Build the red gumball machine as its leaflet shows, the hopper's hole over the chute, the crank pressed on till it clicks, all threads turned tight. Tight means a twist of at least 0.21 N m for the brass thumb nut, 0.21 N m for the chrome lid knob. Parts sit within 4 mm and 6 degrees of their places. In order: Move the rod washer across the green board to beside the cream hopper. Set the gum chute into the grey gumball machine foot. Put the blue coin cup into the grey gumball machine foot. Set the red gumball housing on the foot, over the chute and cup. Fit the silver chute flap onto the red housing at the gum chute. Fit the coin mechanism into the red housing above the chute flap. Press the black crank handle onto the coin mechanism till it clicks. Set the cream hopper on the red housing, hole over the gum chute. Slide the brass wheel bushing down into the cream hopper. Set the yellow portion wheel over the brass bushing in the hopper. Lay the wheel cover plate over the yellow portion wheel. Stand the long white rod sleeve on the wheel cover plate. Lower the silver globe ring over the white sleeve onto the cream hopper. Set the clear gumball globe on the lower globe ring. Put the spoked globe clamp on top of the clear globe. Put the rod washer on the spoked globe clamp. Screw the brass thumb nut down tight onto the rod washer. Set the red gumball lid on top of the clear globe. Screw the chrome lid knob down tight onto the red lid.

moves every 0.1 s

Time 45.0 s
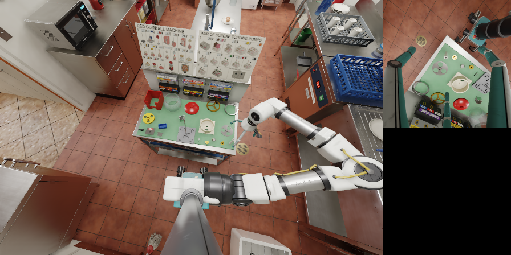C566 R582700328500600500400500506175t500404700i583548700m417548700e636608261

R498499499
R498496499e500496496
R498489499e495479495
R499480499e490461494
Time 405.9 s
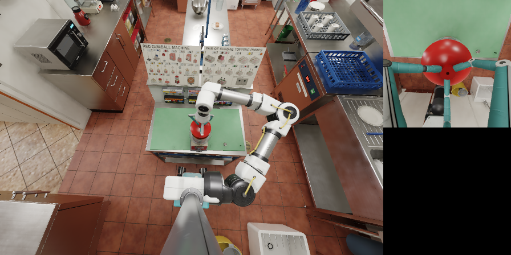C566 R517691337500600501586501450027t500481667i518510667m483510667e604625323

R499500498t500506498m510496495
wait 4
R498499498
hold
hold
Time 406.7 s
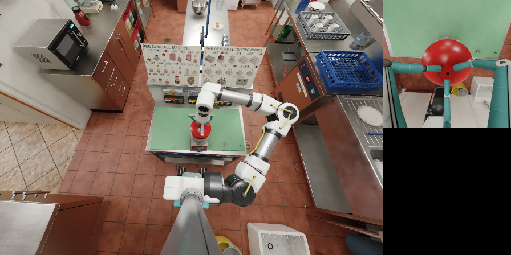C566 R517692337500600501586501450027t500481667i518510667m483510667e604626323

R498499499499500499500
R498501498498501498500
R498503498498501497500
R498505498498500497500
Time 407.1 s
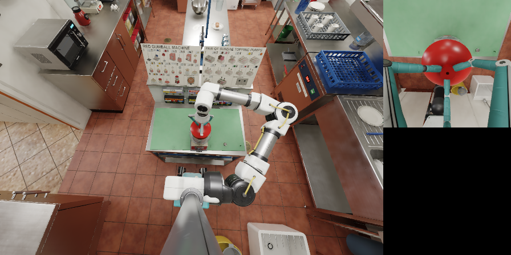C566 R517693337502600499586498449027t500481667i518510667m483510667e603626324

R498505498
R499505499
R499504499
hold
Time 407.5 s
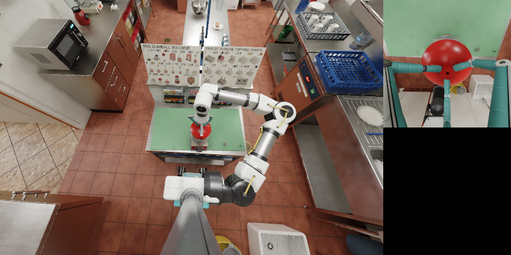C566 R517695337503600498586497450027t500481667i518510667m483510667e602626325

hold
Ri489494493m510497495
hold
hold
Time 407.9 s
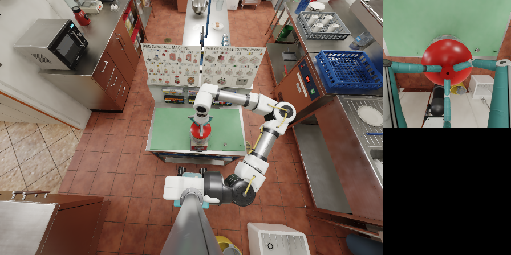C566 R517695337503600498586497450027t500481667i519510667m483510667e602627325

R499504498
R499509498
R499515498
R499516499500500501500
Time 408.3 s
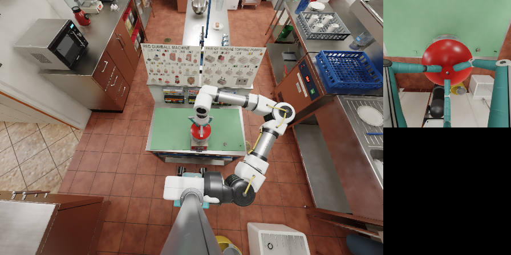C566 R517698337503600498586497450027t500481667i519510667m483510667e602628325

R499512499
hold
hold
hold
R498499499
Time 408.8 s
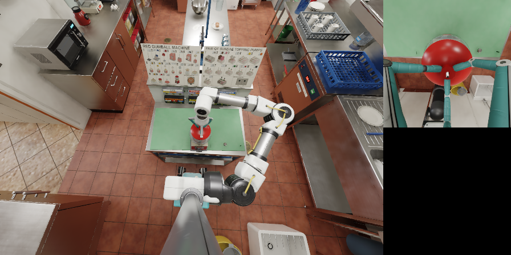C566 R517701337502600498586497450027t500481667i519510667m483510667e603630325

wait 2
R499500499t500503499i494497497m505498498
Rt500499500i499500500m500499500
Ri501500500m499500500
Rt500498500i501501500m498501500
Rt500498500i502501500m498502500
Rt500497500i502501500m498502500
R498499498t500492500i506504500m494504500
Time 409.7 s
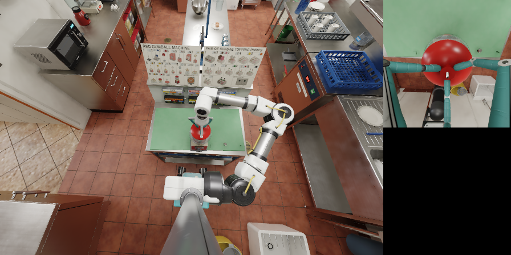C566 R517701337502600498586497450034t500477667i521511667m480512667e603630325

Ri504503500m494503500
Rt500496500
hold
R499490499e501494497
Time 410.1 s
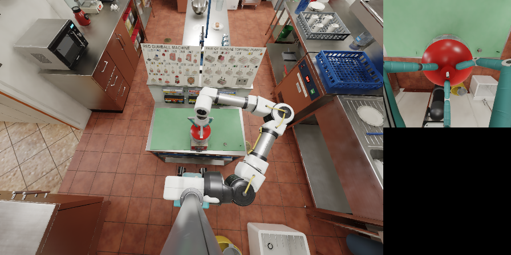C566 R517701337502600498586497450046t500471668i525514668m475515667e603630326

R499474499e502487495
R504465499500498500500e507484491
R511468498501494502500
R527482498503486505500
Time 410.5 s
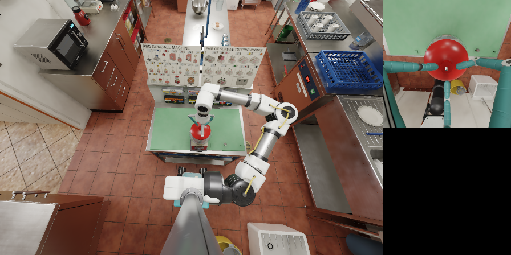C566 R518694337502600498587498451046t500471668i525514668m475515667e604626323

R547498499505476508500
R564512499507468508500t500501499i498499499m501499499
R573521498508463504500t500505498i494497498m506497498e570533433
R573529497508462498500t500502500i498499500m502499500
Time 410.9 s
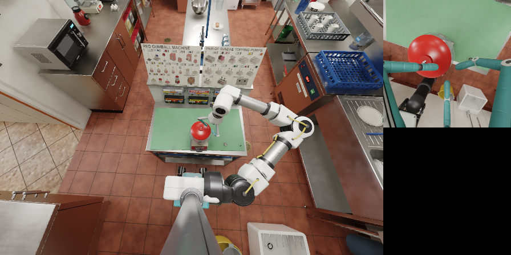C566 R533694337493600503597507475044t500471667i524514667m475514667e625634308

R566536497506462491500t500505498i494497498m506497498
R557547497503464487500t500499501i502501501m498501501
R547557497501466487500t500498501
R538566496499468490500
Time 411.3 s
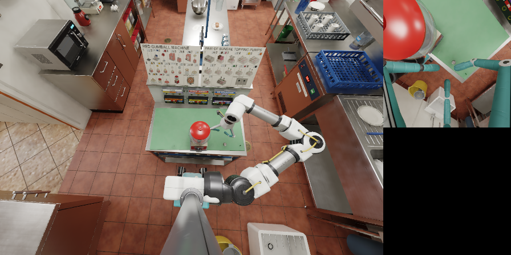C566 R555709338500600507598498521039t500474667i522513667m478513667e634642294

R532571495498470494500e515524472
R528574494497472497500
R525576495497473499500
R523577495496473500500
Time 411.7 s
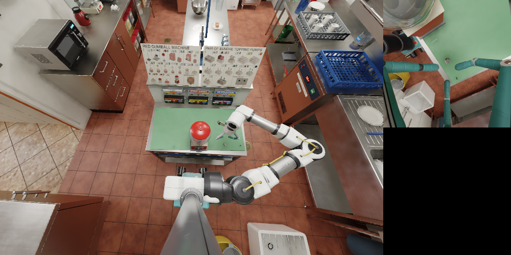C566 R566733336503600505585495552041t500473667i523513667m477514667e638650287

R522577495497474501500
R521576495497475501500
R520574495498477501500
R516568495498481501500e500516497
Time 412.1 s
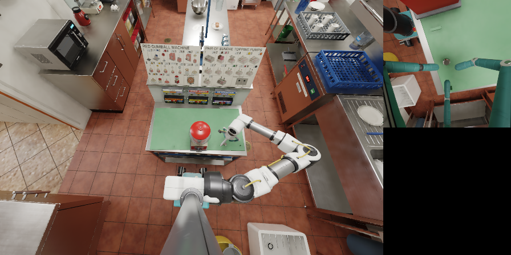C566 R573758335501600501567498574041t500473667i523513667m477514667e639658283

R511561496499487501500e498515501
R506546497500492501500
R502527498
R500511499
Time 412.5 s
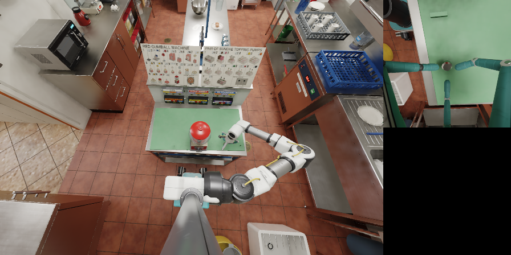C566 R576774334500600500558500581041t500473667i523513667m477514667e638663284

hold
hold
hold
R498509499
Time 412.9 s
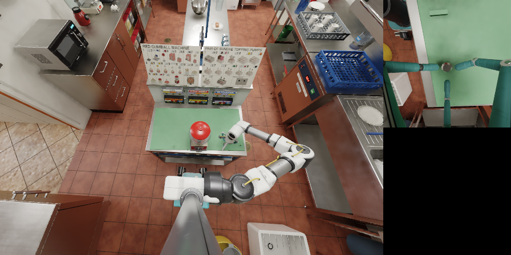C566 R576776334500600501558500582041t500473667i523513667m477514667e638663285

R498518499
R499524499499500500500
R499522500
R499515500
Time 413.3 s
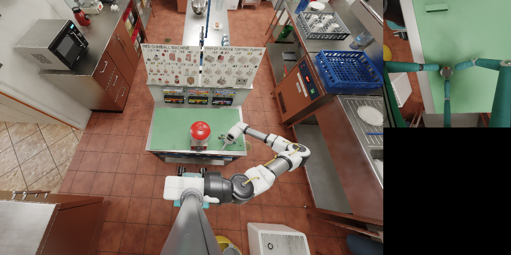C566 R576783334500600499558501582041t500473667i523513667m477514667e637666287

hold
hold
Rt500502500i498499500m502499500
Rt500505500i496498500m504498500
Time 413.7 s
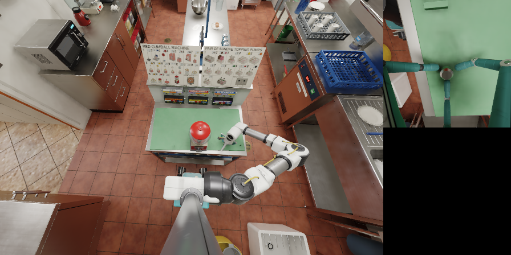C566 R576785334500600500558500582039t500474667i522513667m478513667e636667287

hold
Rt500505500i496498500m504498500
Rt500505500i496498500m504498500
Rt500505500i496498500m504498500
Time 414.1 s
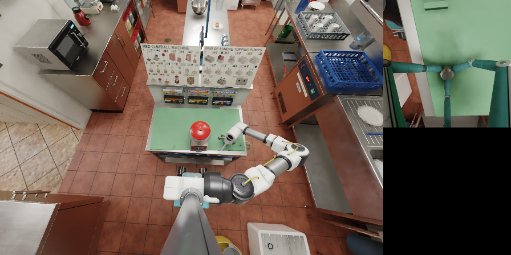C566 R576785334500600500558500582027t500480667i517510667m483511667e636667287

Rt500499500i496498500m503497500
Rt500501500i499499500m500499500
Rt500504498i497498498m503498498
Rt500507496i494497496m506497496
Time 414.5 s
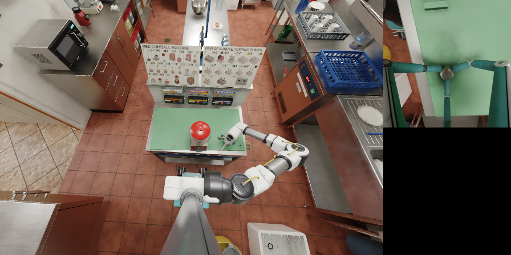C566 R576785334500600500558500582025t500481667i516509667m483510667e636667287

Rt500505497i495497497m505498497
Ri496497498
Rt500503499
hold
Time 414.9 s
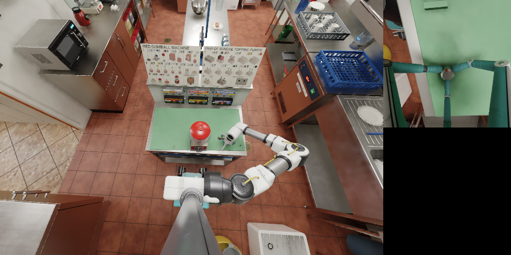C566 R576785334500600500558500582025t500482667i516509667m483510666e636667287

hold
R498485499500499500500
R497469500500497500500
R493449502500491500500
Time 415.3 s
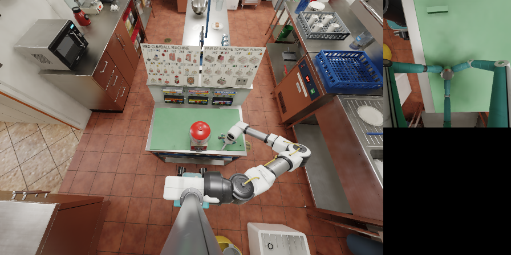C566 R576781334500600500557500582025t500482667i516509667m484510666e637666286

R488436504500485499500
R483427506500479499500t500504498i495497497m505497498
R481423508500476500500t500505498i494496497m506497498e500475503
R480422509499474500500i493496496m507496497e500474505
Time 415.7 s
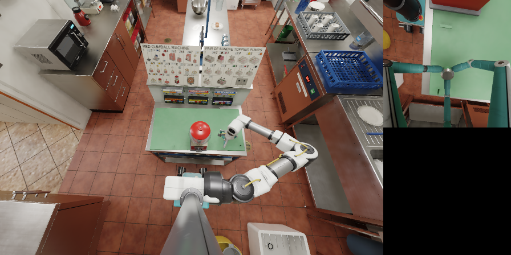C566 R571757337500600500536500593024t500482667i516509667m484510667e638659285

R480421509499474500500e497473509
R478421508499473500500
R477421508499473499500
R474422507499472499500
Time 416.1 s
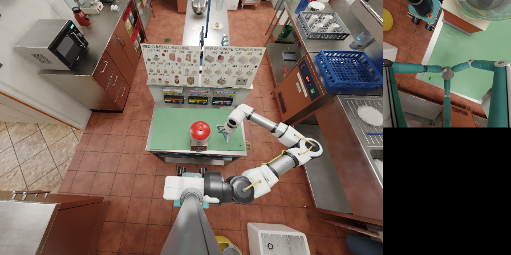C566 R564731340500600500506500600024t500482667i516509667m484510667e637650290

R472423506499471500500
R467425504499470500500e484471524
R462427503499468500500
R454433499499467500500
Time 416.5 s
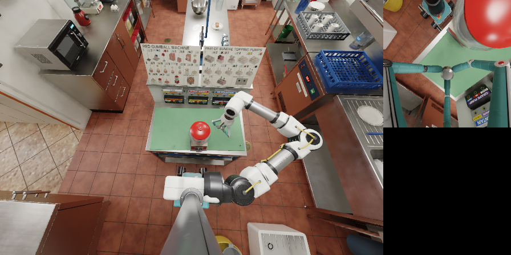C566 R554707342500600499472501596024t500482667i516509667m484510667e631641298

R446440496499465501500
R437449492499464501500
R432458490500462501500e456476542
R428471489501461500500e451479543
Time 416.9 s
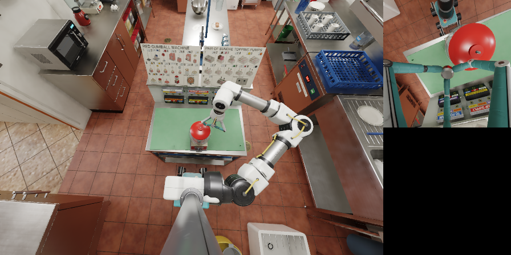C566 R537693340500600499441501580024t500482667i516510667m484509667e619632312

R430483489501463500500e452484539
R444496491501470500500
R462506493501480500500
R480508495501489501500
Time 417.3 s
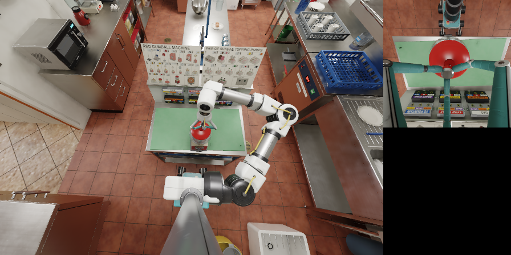C566 R519690337501600500415501553024t500482667i516510667m484509667e605628323

Ri493495496m507498497
hold
hold
hold
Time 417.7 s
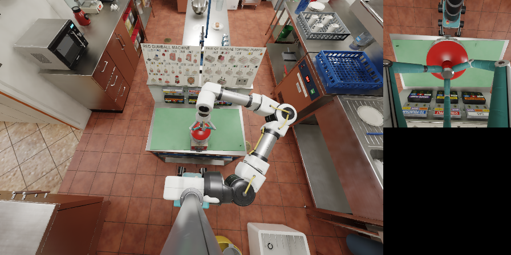C566 R517691337500600500414500551024t500482667i516509667m484509667e604629324

hold
R498500500
R499501500
R499503501
R499505500
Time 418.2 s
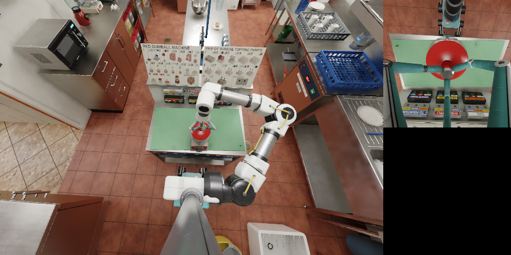C566 R517692337500600500414500551024t500482667i516509667m484509667e604629324

R499506499
R499506499
R499506499
R498506499
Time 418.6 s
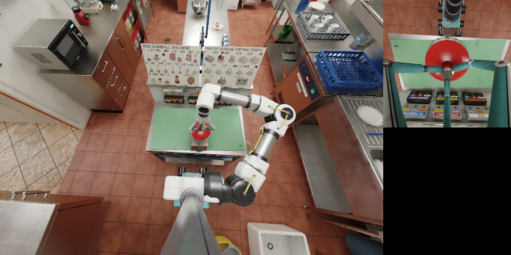C566 R517694337500600500414500551024t500482667i516509667m484509666e604630325

R498505498
hold
hold
Rm507499497
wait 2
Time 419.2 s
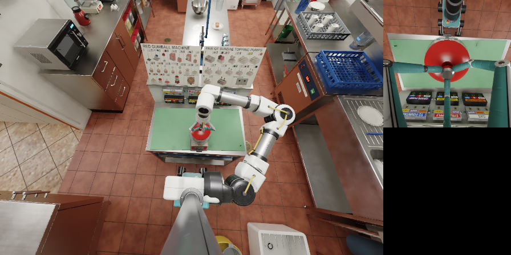C566 R517696337500600500414500551024t500482667i516509667m484510666e604631325

R499499498500524499500
R499500498500548500500t500503499i494496497m506499498e502493496
R498500498500567500500
R498499498500574500500m505498498
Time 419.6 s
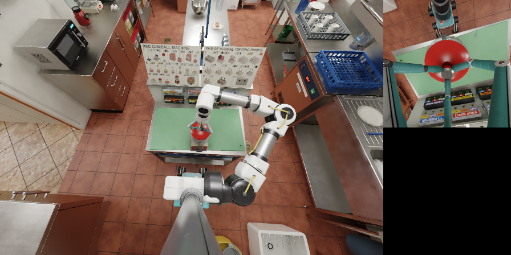C566 R517696337500600500440500580024t500482667i517509667m485510666e604629324

R498499498500577500500e503487494
R498499499500578500500m504498498
R498499499501578500500i494497497
R498500499501578500500e503485493
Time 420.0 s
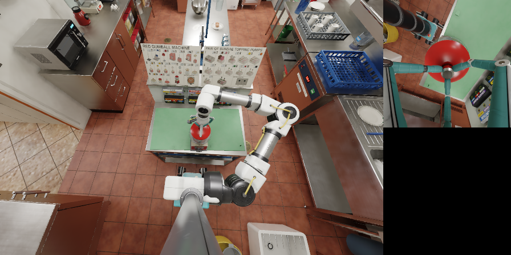C566 R517696337500600500511500599024t500482667i517509667m485510666e604625323

R498500499500578500500
R498499499500578500500
R498499499500578500500e502485493
R499499499501578500500
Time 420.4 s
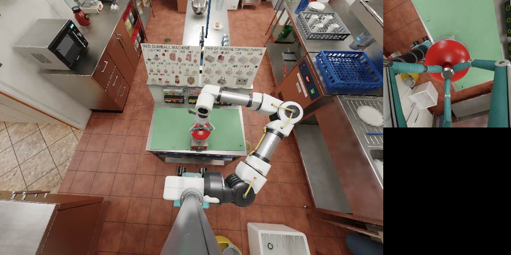C566 R517696337500600500589500546024t500482667i517509667m485510666e604620322

R499500499501578500500i493497497
R499500499500578500500e501484492
R499500500500578501500
R499499500500578501500
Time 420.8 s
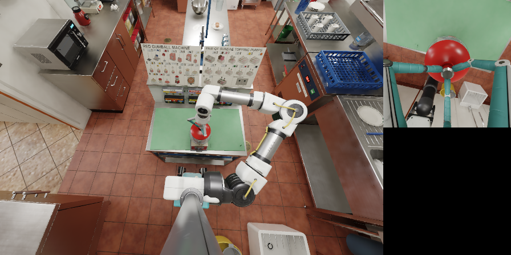C566 R517696337500600500592500462024t500482667i517509667m485510666e603614320

R499499499501578500500
R499499499500578500500e498482492
R499499499500578500500
R500499499500578500500
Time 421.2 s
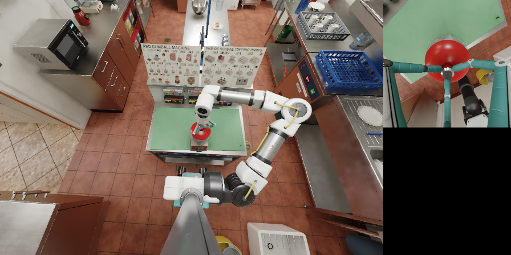C566 R517696337500600500530500405024t500482667i517509667m485510666e602609317

R500500499500577500500e497480490
R500500499500577500500
R500499498501578500500
R500499498501578500500
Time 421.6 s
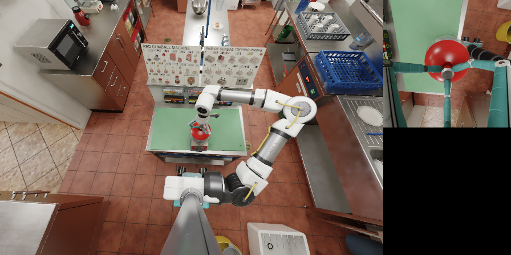C566 R517696338501600500447501415024t500482667i516509667m484510666e600602315

R499500498501578500500i492496496e493478488
R499500498500575501500t500502499i494497498m503499499
R499500498500559501500t500501500i498499500m501500500
R499500498500536501500t500499500i501500500m499500500
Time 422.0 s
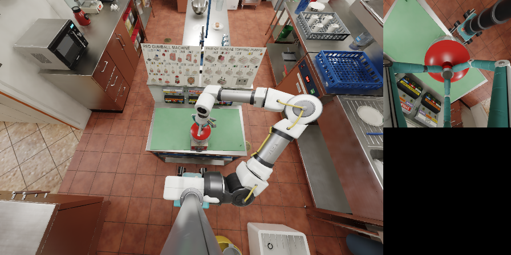C566 R517696338500600500402500481025t500482667i516509667m484510666e597595311

R499500498500497500500t500499500i501501500m499501500
R498501499500461500500t500498500i502501500m499501500e507513506
R498501499500435499500t500498500i502501500m498501500
R498500499500424499500t500497500i502501500m498502500
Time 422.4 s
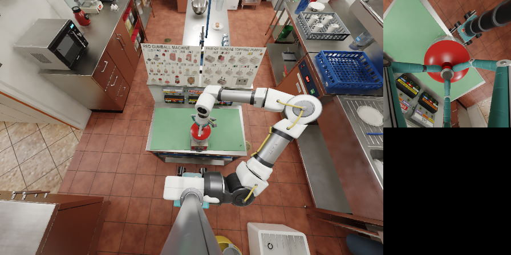C566 R517696338500600500409500460029t500479667i519511667m482511667e598597312

R498499499500421500500e511524510
R498499499500421500500t500498500i501501500m499500500
R499499499500420500500
R499499499501420500500m499500500
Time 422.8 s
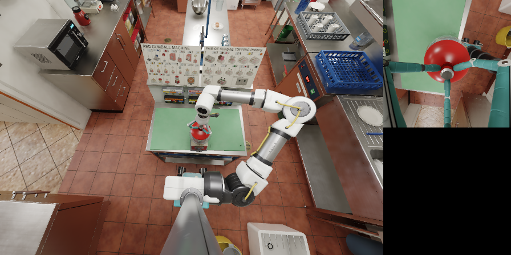C566 R517696338500600500473500404034t500477667i520512667m480512667e601605316

R499499499500420500500m499500501e508522507
R498499498500420499500
R498499498500420499500
R498499498500420500500e507519505
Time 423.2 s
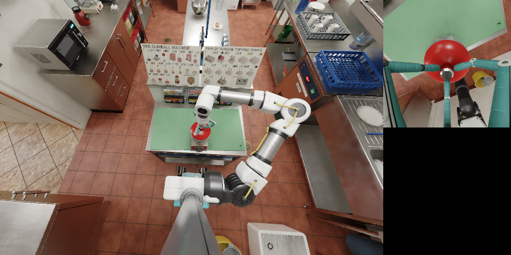C566 R517696337500600500559500419035t500476667i520512667m479512668e602611319

R499499499500420500500
R499499499500420500500
R499500499500420500500e506520505
R499499499500420500500
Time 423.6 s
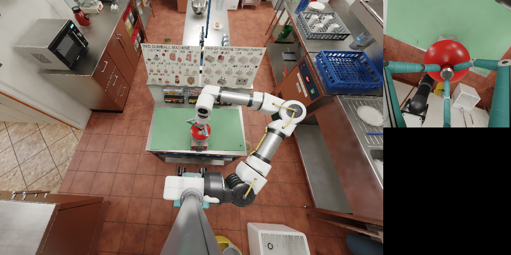C566 R517696337500600500600500495035t500476667i520512667m479512668e603618321

R499499499500420500500
R499499498500420500500e505517503
R499499498500420499500
R499499499500420499500
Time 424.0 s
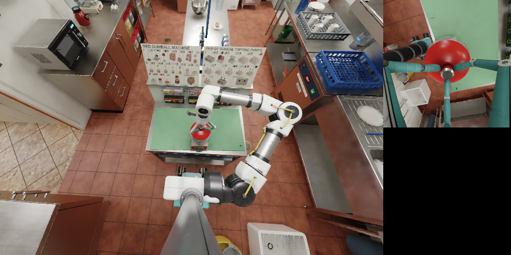C566 R517696337500600500566500575035t500476667i520512667m479512668e604623322

R499499499500420500500e502516503
R499499499500420500500
R499500499500420500500e503514502
R499499499500420500500t500503500i498499500m503499500
